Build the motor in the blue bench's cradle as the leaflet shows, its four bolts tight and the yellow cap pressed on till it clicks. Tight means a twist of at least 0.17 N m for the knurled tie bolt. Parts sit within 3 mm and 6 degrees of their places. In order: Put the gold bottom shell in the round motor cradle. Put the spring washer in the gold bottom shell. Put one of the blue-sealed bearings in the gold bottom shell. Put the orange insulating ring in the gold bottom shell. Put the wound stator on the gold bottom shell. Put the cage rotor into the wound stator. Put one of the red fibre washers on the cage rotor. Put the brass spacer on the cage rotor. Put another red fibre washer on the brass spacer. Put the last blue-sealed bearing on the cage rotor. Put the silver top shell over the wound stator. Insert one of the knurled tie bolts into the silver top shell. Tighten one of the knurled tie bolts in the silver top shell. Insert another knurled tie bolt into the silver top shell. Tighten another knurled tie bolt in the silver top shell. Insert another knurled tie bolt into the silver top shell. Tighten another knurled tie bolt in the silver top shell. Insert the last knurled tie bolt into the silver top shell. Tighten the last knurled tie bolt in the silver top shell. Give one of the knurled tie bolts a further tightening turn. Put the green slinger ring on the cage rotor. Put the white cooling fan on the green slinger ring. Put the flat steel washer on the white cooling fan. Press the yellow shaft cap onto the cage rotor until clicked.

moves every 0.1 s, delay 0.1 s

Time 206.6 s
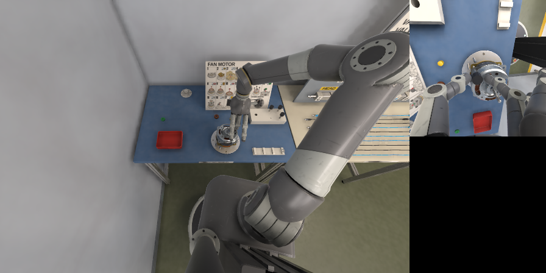C562 R543683371499599483494483402028t500473676i530625657m500525678r470622659e588554318

Rt500505498i500496504m500494498r500500499
R500500500500501500500t500504500i500499500m500496500r500503497
Rt500503499i500499500m500498499
R500500499500501500500t500505499i500496503m500495499r500501499
R500500499500502500500i500494505m500495498r500497502
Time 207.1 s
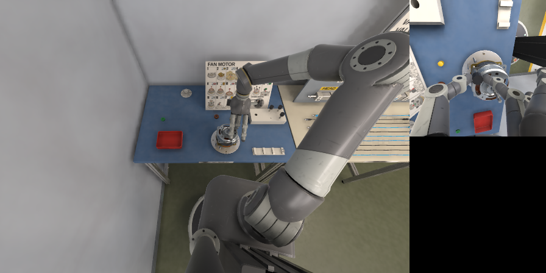C562 R543683371499599483493483402022t500476676i530622658m500521677r470620661e588554318

Ri500493506m500494498r500495504
R500500499500501500500t500505499i500492506r500496503
R500500499500514500500i500492506m500495499r500498501e505501498
R501500499500536500500i500492505
R501500499500549500500t500505498i500492505r500501499
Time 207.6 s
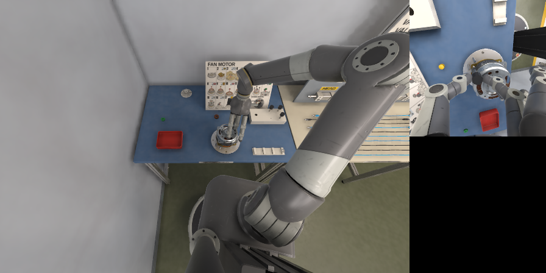C562 R544684370497599484483483403021t500476676i530613666m500520677r470610669e589554317

R501500499500553500500i500492505
R501500499500553501500i500493504
R500500498500553501500
R500500499500552500500
R500500499500551500500
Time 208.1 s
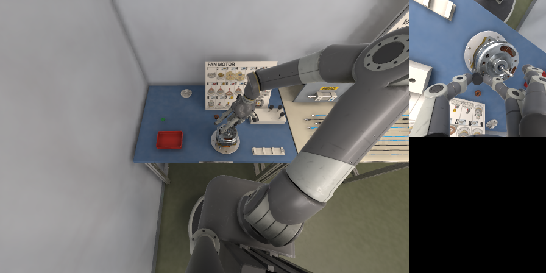C562 R543684370485599493410483460020t500476676i530602673m500520677r470606671e587548311

R499500499500549499500
R498500499498542495500
R498500500496534490500
R497500501494532487500
R497500502491537487500
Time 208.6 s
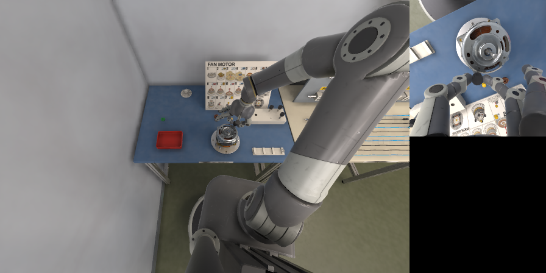C562 R543684370492600503410491542020t500476675i530601673m500520677r470606671e571539309

R498500503488544487500
R500500503490550491500
R501500502496554496500
R502500500499555499500
R502500500500556500500
